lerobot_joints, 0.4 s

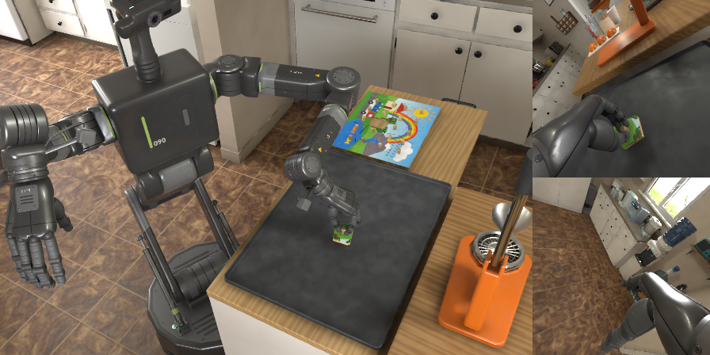R joints 124 46 -79 74 -106 104 -136, 531 -350 460, 0 0 -100, 92 -39 0, 96, tips 15 -12 123, 21 106 124, 4 106 125, -13 107 122, -28 104 102. L joints 86 50 -94 109 48 -94 108, 501 275 76, 1 0 -100, -69 -73 0, 5, tips 15 -38 125, 24 -58 126, 6 -57 125, -10 -42 58, -22 -41 53. Torso joints 296. Base. Camera 1195 -278 1102, -66 32 -68, 51 86 -8
{"right_j1.pos": 124.1, "right_j2.pos": 46.1, "right_j3.pos": -79.4, "right_j4.pos": 74.3, "right_j5.pos": -106.4, "right_j6.pos": 103.8, "right_j7.pos": -136.0, "right_grip.pos": 100, "right_thumb_x.pos": 14.9, "right_thumb_y.pos": -12.0, "right_thumb_z.pos": 123.1, "right_index_x.pos": 21.1, "right_index_y.pos": 105.6, "right_index_z.pos": 124.2, "right_middle_x.pos": 4.0, "right_middle_y.pos": 106.3, "right_middle_z.pos": 125.3, "right_ring_x.pos": -12.5, "right_ring_y.pos": 106.7, "right_ring_z.pos": 121.6, "right_little_x.pos": -28.1, "right_little_y.pos": 104.4, "right_little_z.pos": 102.2, "left_j1.pos": 86.3, "left_j2.pos": 49.5, "left_j3.pos": -94.2, "left_j4.pos": 108.8, "left_j5.pos": 47.9, "left_j6.pos": -93.8, "left_j7.pos": 107.5, "left_grip.pos": 5, "left_thumb_x.pos": 15.1, "left_thumb_y.pos": -38.0, "left_thumb_z.pos": 124.6, "left_index_x.pos": 23.9, "left_index_y.pos": -58.2, "left_index_z.pos": 125.7, "left_middle_x.pos": 6.2, "left_middle_y.pos": -57.3, "left_middle_z.pos": 125.4, "left_ring_x.pos": -10.1, "left_ring_y.pos": -42.2, "left_ring_z.pos": 58.3, "left_little_x.pos": -22.0, "left_little_y.pos": -40.9, "left_little_z.pos": 53.1, "t1.pos": 296.5, "forward.pos": 0.0, "left.pos": 0.0, "turn_left.pos": 0.0}

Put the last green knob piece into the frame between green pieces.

{"right_j1.pos": 124.0, "right_j2.pos": 46.1, "right_j3.pos": -79.5, "right_j4.pos": 74.3, "right_j5.pos": -106.5, "right_j6.pos": 103.7, "right_j7.pos": -135.9, "right_grip.pos": 100, "right_thumb_x.pos": 14.9, "right_thumb_y.pos": -12.0, "right_thumb_z.pos": 123.1, "right_index_x.pos": 21.1, "right_index_y.pos": 105.6, "right_index_z.pos": 124.3, "right_middle_x.pos": 3.9, "right_middle_y.pos": 106.3, "right_middle_z.pos": 125.3, "right_ring_x.pos": -12.6, "right_ring_y.pos": 106.7, "right_ring_z.pos": 121.6, "right_little_x.pos": -28.2, "right_little_y.pos": 104.3, "right_little_z.pos": 102.2, "left_j1.pos": 84.9, "left_j2.pos": 67.8, "left_j3.pos": -94.7, "left_j4.pos": 121.1, "left_j5.pos": 48.3, "left_j6.pos": -98.1, "left_j7.pos": 115.7, "left_grip.pos": 0, "left_thumb_x.pos": 15.9, "left_thumb_y.pos": -44.8, "left_thumb_z.pos": 122.7, "left_index_x.pos": 22.9, "left_index_y.pos": -53.2, "left_index_z.pos": 123.7, "left_middle_x.pos": 6.1, "left_middle_y.pos": -54.3, "left_middle_z.pos": 124.2, "left_ring_x.pos": -10.1, "left_ring_y.pos": -42.4, "left_ring_z.pos": 57.9, "left_little_x.pos": -21.7, "left_little_y.pos": -41.0, "left_little_z.pos": 52.9, "t1.pos": 297.2, "forward.pos": 0.1, "left.pos": -0.1, "turn_left.pos": 0.0}
